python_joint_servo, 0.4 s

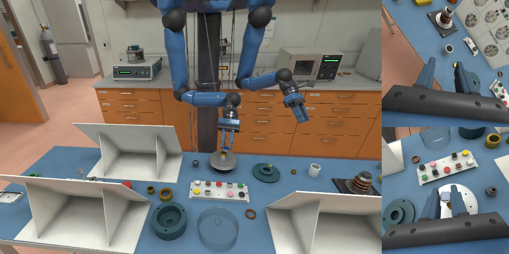R joints -43 -2 105 -43 -83 -115, 482 -52 129, 67 -31 -67, -41 -91 0, 23. L joints 15 -18 135 0 -72 -160, 448 314 204, 68 19 -70, 48 -84 24, 40. Torso joints 793. Base. Camera 1147 -290 647, -85 11 -51, 15 99 -3
right.servo_j([-0.746, -0.035, 1.835, -0.759, -1.444, -2.016])
right.gripper.move(0.023)
left.servo_j([0.257, -0.315, 2.356, -0.007, -1.252, -2.787])
left.gripper.move(0.040)
torso.move(0.793)
base.move(0.000, 0.000, 0.000)

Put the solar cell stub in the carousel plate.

right.servo_j([-0.909, -0.043, 1.750, -0.824, -1.564, -1.769])
right.gripper.move(0.000)
left.servo_j([0.256, -0.315, 2.356, -0.008, -1.252, -2.786])
